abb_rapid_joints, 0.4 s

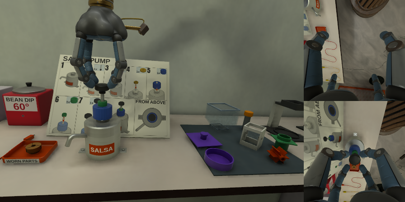R joints 10 93 -105 104 89 -74 -22, 549 124 988, 0 0 -100, -44 90 0, 52, tips 0 -35 178, 35 0 178, 0 37 178, -35 0 178. L joints -69 -64 101 145 82 -113 53, 338 480 1086, 8 -3 -100, -91 -40 -6, 195, tips 0 110 179, 110 0 179, 0 -110 179, -110 0 179. Torso joints 395. Base. Camera 103 217 1062, 83 -48 -28, -48 -87 7
T_ROB_R: MoveAbsJ [9.8,92.7,-105.3,103.7,88.7,-74.4,-22.5], vmax, fine, tool0;
T_ROB_R: g_MoveTo 52.1;
T_ROB_R: Set_thumb [0.0,-34.8,178.3];
T_ROB_R: Set_index [35.4,0.4,178.2];
T_ROB_R: Set_middle [-0.2,36.8,178.4];
T_ROB_R: Set_ring [-35.0,0.1,178.3];
T_ROB_L: MoveAbsJ [-68.8,-63.8,101.3,145.2,82.2,-112.6,52.9], vmax, fine, tool0;
T_ROB_L: g_MoveTo 195.4;
T_ROB_L: Set_thumb [0.0,109.8,178.8];
T_ROB_L: Set_index [109.9,0.0,178.8];
T_ROB_L: Set_middle [0.0,-109.9,178.8];
T_ROB_L: Set_ring [-109.9,0.0,178.8];
Set_torso [395.2];
Set_base [0.0,0.0,0.0];

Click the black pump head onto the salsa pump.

T_ROB_R: MoveAbsJ [15.9,96.9,-103.0,112.7,87.1,-74.1,-19.3], vmax, fine, tool0;
T_ROB_R: g_MoveTo 57.4;
T_ROB_R: Set_thumb [0.0,-38.5,178.5];
T_ROB_R: Set_index [38.2,0.3,179.0];
T_ROB_R: Set_middle [-0.5,38.6,179.2];
T_ROB_R: Set_ring [-38.3,0.1,178.3];
T_ROB_L: MoveAbsJ [-69.0,-64.0,101.7,145.3,82.6,-112.7,53.2], vmax, fine, tool0;
Set_torso [393.3];
Set_base [-0.1,-0.2,0.0];
